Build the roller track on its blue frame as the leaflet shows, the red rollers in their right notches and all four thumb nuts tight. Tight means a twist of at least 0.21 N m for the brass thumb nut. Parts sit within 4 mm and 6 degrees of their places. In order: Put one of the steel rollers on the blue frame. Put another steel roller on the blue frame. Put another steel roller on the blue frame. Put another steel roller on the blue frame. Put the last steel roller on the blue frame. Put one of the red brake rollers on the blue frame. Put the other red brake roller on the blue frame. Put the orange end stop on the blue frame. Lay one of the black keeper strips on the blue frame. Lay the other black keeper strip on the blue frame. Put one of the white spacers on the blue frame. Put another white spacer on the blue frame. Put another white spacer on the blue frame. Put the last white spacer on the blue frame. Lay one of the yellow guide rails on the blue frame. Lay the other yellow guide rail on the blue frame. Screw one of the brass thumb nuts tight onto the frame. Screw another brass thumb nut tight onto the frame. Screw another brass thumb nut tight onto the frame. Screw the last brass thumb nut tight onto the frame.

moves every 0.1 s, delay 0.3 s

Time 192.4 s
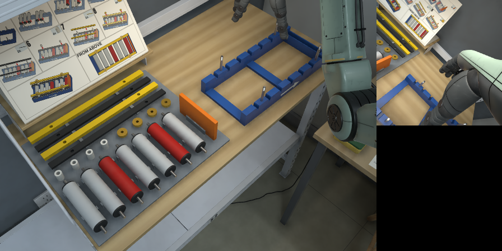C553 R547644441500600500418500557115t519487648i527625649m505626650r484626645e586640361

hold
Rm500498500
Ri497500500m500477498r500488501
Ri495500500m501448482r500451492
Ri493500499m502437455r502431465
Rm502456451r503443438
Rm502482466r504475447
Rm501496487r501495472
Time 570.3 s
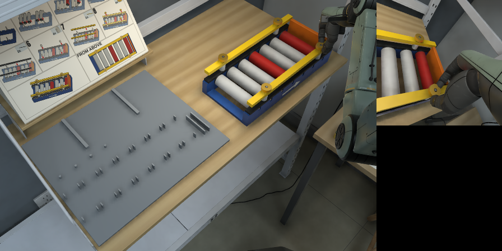C553 R604681465500600500501500600009t519537648i521576649m508554576r486552567e593655357

R494500501500510500500t516529489i504477492
R495500501499507500500
hold
hold
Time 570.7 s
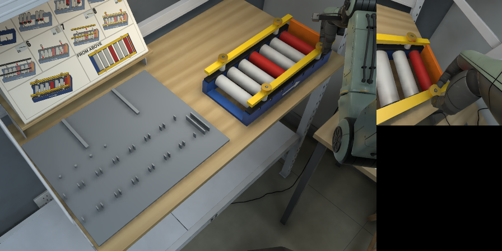C553 R604681465500600500516500599009t516538648i521576649m508554576r486552567e591656355

R499500500500500500500
Rt518529489
hold
hold
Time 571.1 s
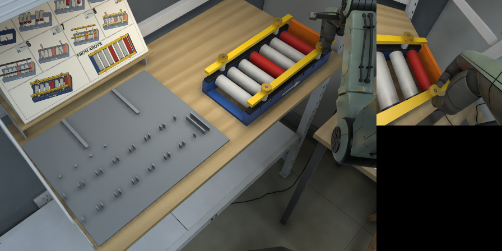C553 R604681465500600500520500598008t516538648i522576649m508554576r486552567e591656355

R499500500500500500500
hold
hold
Ri503481493
hold
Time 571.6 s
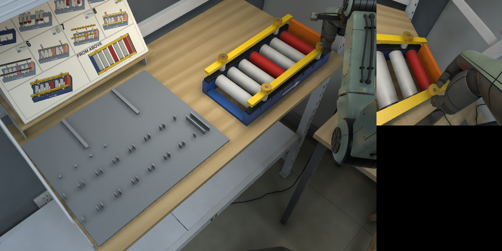C553 R605681465501600501519499598008t519538648i522575649m508554576r486552567e591656355

Rt508525489
Rt506521492i502485495
R492499504t503509497i501493498
Rt500499500i500501500
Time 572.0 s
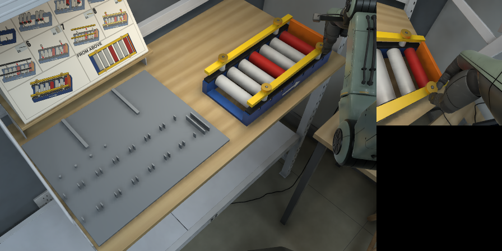C553 R607682464501600500520499598003t525541648i521572648m508554576r486552567e591656354

hold
Rt502500500
R496500501i500499500
Rt505500499i500500499
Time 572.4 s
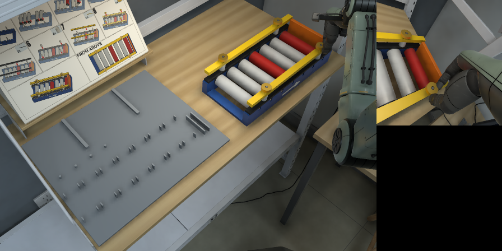C553 R606681464501600500520499598007t522538648i521574649m508554576r486552567e591656355

Rt504495500i499505500m500500502r500499502
R496500501t502493500i499508500m500498505r501497507
Rt499493500i499509500m500498509r501497508
R500500501500499500500t497496501i500505501m500499505r500498508
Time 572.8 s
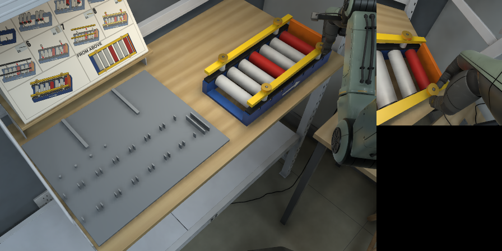C553 R605681464501600500520499598012t522535648i521577649m508554576r486552567e591656355

R499500501499488501500t497499501i500500501m500500503r500499505
R496500501499474501500t497501500m500500503r500500503
R495500501500466500500r500500502
R497501500500464500500m500500503
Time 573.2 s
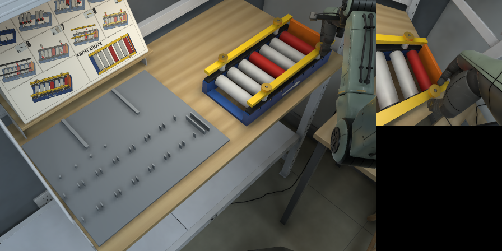C553 R604681465500600500516500599023t522527649i520586650m508552584r486549577e591656355

R499500500500464501500m500500503
R500500500500462501500
R501500500500461501500m500500502
R501500500499459501500
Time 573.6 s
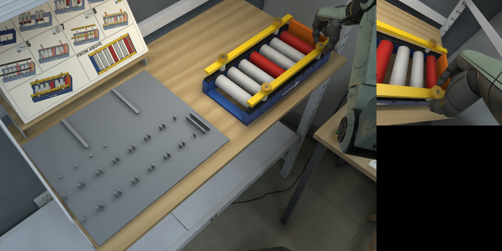C553 R603682465501600500467501594021t519529648i520584650m508552587r486548579e595654359

R500500500499457501500
R500499500500461501500
R500499500500478501500
R500499500499493500500
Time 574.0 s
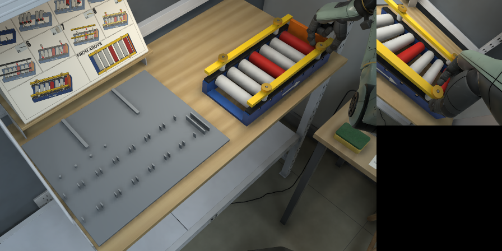C553 R603682465500600500419500558020t519529648i520584650m508552589r486548580e602648371

hold
hold
Rt500502500i500497500
Rt500504500i500495500
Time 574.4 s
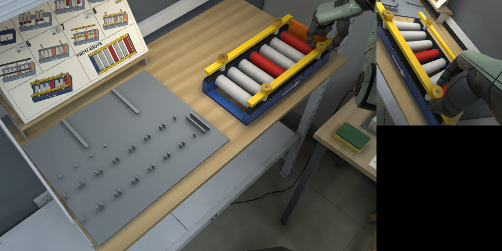C553 R603682465500600500406500533020t519529648i520584650m508552589r486548580e606642381

Rt500504500i500495500
Rt500504500i501494500
Rt500503500i501494500
Rt500503500i500499500
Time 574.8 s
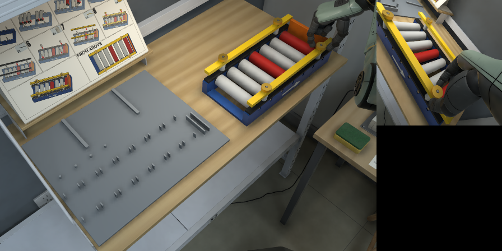C553 R603682465500600500406500533016t520531648i520581650m508552589r486548580e606642381

Rt500501500i500496499
Rt501512497i502485496m500500498r500500498
Rt502523492i504474491m500500496r500500496
Rt503529490i506470488
R501500499500502500500i505471488m500500496r500500496
R500500499500510500500i503470488m500500496r500500497
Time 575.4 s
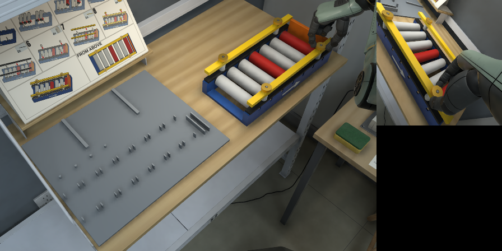C553 R603682465500600500406500533011t520535649i521577650m508552589r486548579e606642381

R500499499500516500500t503528490m500500496r500500497
R501499500500517500500m500500496r500501497
R500500499500516500500t506529490m500500496r500501497
R500500499500516500500
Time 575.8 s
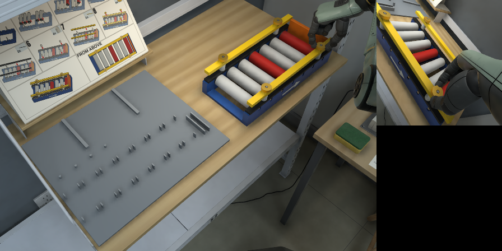C553 R603682465500600499408500539009t518536648i523576650m508552583r486549574e605643379

R500499499500515500500t509528490i497471488m500501497r500501497
R500499499500514499500
R499500499500513499500t513528490i496471487m500501498r500501498
R499499499500512500500
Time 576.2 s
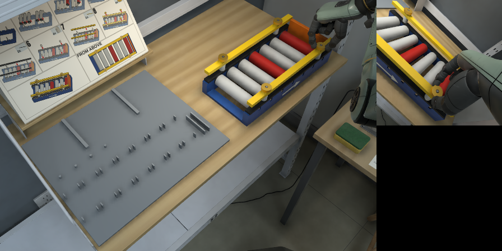C553 R603682465499600499421500561008t515537648i530574650m508552578r486549570e603647373

R500499500501512500500t517529489m500501499r500501499
R503499501501513499500t520531489i505473489
R503499501500513500500
R501500499500512500500
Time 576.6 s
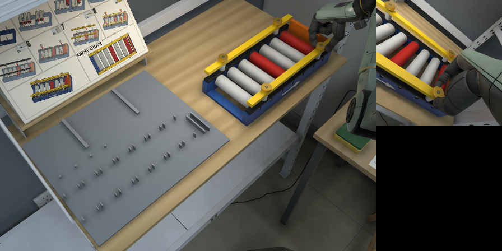C553 R602682465499600499434500575010t511535648i521575650m508553576r486551568e601650368

R497500496500511500500
R494500496500510500500
R494500496500510500500
R495500497499511500500
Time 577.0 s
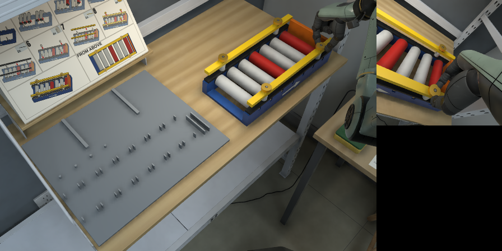C553 R604682466500600500449500586009t519537648i521575650m508554575r486551567e599652365

R495500497499511500500
R494500497500511500500
R494500497500510500500
Rt518529489i505473490
